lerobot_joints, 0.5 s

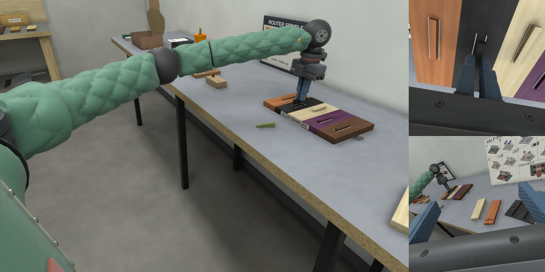R joints 14 46 44 133 -86 74 12, 537 -501 1114, 82 57 -7, 53 -80 -28, 110. L joints 89 33 -77 65 -94 104 26, 975 290 874, -9 0 -100, -8 -100 0, 8. Torso joints 458. Base. Camera 203 -282 1245, 46 73 -51, 84 -54 -1
{"right_j1.pos": 13.6, "right_j2.pos": 45.9, "right_j3.pos": 44.4, "right_j4.pos": 132.6, "right_j5.pos": -86.3, "right_j6.pos": 74.3, "right_j7.pos": 11.9, "right_grip.pos": 100, "left_j1.pos": 88.7, "left_j2.pos": 33.3, "left_j3.pos": -77.4, "left_j4.pos": 64.7, "left_j5.pos": -93.9, "left_j6.pos": 104.3, "left_j7.pos": 26.2, "left_grip.pos": 7, "t1.pos": 458.0, "forward.pos": 0.0, "left.pos": 0.0, "turn_left.pos": 0.0}

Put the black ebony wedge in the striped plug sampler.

{"right_j1.pos": 13.6, "right_j2.pos": 45.9, "right_j3.pos": 44.3, "right_j4.pos": 132.5, "right_j5.pos": -86.3, "right_j6.pos": 74.3, "right_j7.pos": 11.8, "right_grip.pos": 100, "left_j1.pos": 88.4, "left_j2.pos": 33.4, "left_j3.pos": -77.4, "left_j4.pos": 64.7, "left_j5.pos": -93.8, "left_j6.pos": 104.1, "left_j7.pos": 26.7, "left_grip.pos": 0, "t1.pos": 458.0, "forward.pos": 0.1, "left.pos": -0.1, "turn_left.pos": 0.0}
